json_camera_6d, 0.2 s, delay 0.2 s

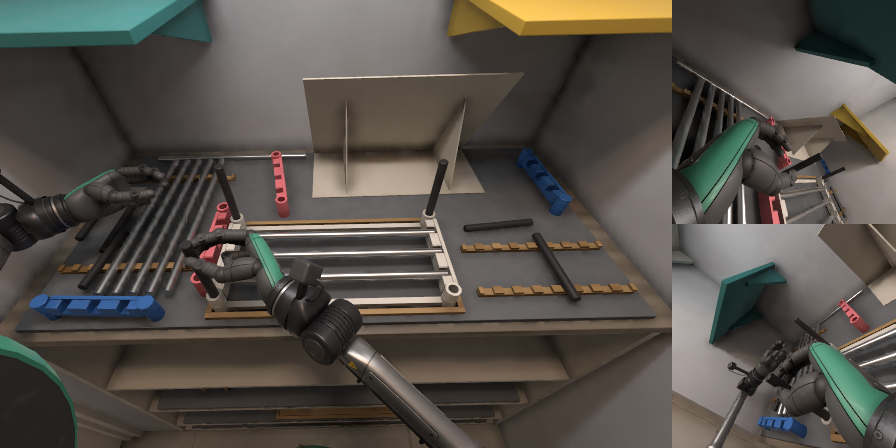R -200 45 430, -100 1 -1, -1 -74 67, 9, tips 16 36 123, 24 60 125, 7 59 125, -10 43 56, -22 42 51. L -331 -68 549, 100 4 -6, -7 67 -74, 27, tips 15 -26 125, 24 -68 125, 6 -68 126, -10 -40 66, -21 -39 59. Base. Head 14 43. Camera 502, -2 -69 -73
{"right": {"position": [-0.200, 0.045, 0.430], "rotation": [0.000, -0.673, -0.739, -0.012, -0.739, 0.673], "gripper": 0.009, "thumb": [0.016, 0.036, 0.123], "index": [0.024, 0.060, 0.125], "middle": [0.007, 0.059, 0.125], "ring": [-0.010, 0.043, 0.056], "little": [-0.022, 0.042, 0.051]}, "left": {"position": [-0.331, -0.068, 0.549], "rotation": [-0.012, -0.742, -0.671, -0.069, 0.670, -0.739], "gripper": 0.027, "thumb": [0.015, -0.026, 0.125], "index": [0.024, -0.068, 0.125], "middle": [0.006, -0.068, 0.126], "ring": [-0.010, -0.040, 0.066], "little": [-0.021, -0.039, 0.059]}, "base": [0.000, 0.000, 0.000], "head": [0.250, 0.751]}

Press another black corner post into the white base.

{"right": {"position": [-0.200, 0.048, 0.434], "rotation": [-0.014, -0.681, -0.732, -0.013, -0.732, 0.681], "gripper": 0.000, "thumb": [0.023, 0.085, 0.087], "index": [0.018, 0.030, 0.110], "middle": [0.004, 0.031, 0.107], "ring": [-0.010, 0.043, 0.056], "little": [-0.022, 0.042, 0.051]}, "left": {"position": [-0.331, -0.068, 0.550], "rotation": [-0.012, -0.742, -0.670, -0.069, 0.669, -0.740], "gripper": 0.027, "thumb": [0.015, -0.026, 0.125], "index": [0.024, -0.068, 0.125], "middle": [0.006, -0.068, 0.126], "ring": [-0.010, -0.040, 0.066], "little": [-0.021, -0.039, 0.059]}, "base": [0.000, 0.000, 0.000], "head": [0.251, 0.750]}
